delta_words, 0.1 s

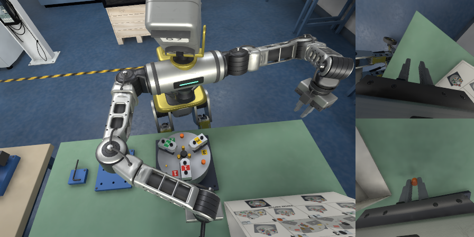R 43 716 89, 0 100 -1, -100 0 -6, 15. L 445 576 430, 0 100 0, 41 0 -91, 23. Base. Camera 757, -5 81 58, 100 6 0

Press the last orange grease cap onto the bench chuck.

R left 37 up 26 away 11 tipaway 0 close 15 L right 0 B500500500
